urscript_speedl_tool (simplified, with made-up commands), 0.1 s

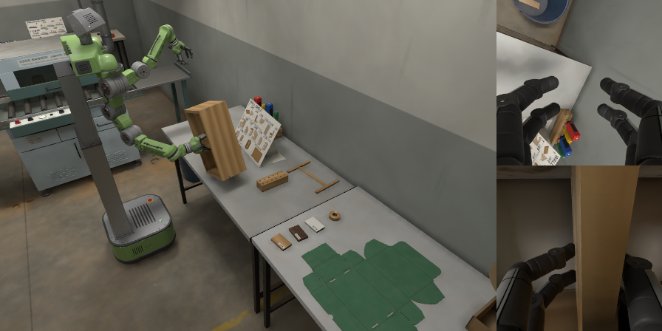R -223 956 1581, 85 1 53, 18 94 -30, 9, tips 18 -9 144, 18 16 146, -18 16 146, -18 -9 144. L -468 754 2362, 38 87 32, 47 -48 74, 47, tips 18 31 146, 18 -32 146, -18 -32 147, -18 32 147. Base. Camera 1211, -2 59 81, 100 4 0

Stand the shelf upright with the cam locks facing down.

right: speedl(in_tool([-0.014, 0.042, 0.013, 0.05, 0.04, 0.70]), a=5)
right: rq_move(255)
right: set_thumb([0.000, 0.000, 0.000])
right: set_index([0.000, 0.000, 0.000])
right: set_middle([0.000, 0.000, 0.000])
right: set_ring([0.000, 0.000, 0.000])
left: speedl(in_tool([0.000, 0.000, 0.000, 0.00, 0.00, 0.00]), a=5)
left: rq_move(159)
left: set_thumb([0.000, 0.000, 0.000])
left: set_index([0.000, 0.000, 0.000])
left: set_middle([0.000, 0.000, 0.000])
left: set_ring([0.000, 0.000, 0.000])
set_base([0.000, 0.000, 0.00])
